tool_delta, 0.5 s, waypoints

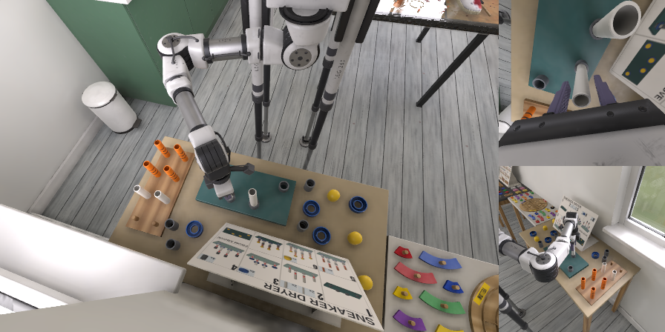R -117 692 252, -1 100 0, 33 0 -95, 45. Base. Camera 815, -5 90 43, 100 6 0

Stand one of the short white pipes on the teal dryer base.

R489497430500500500502 B500500500
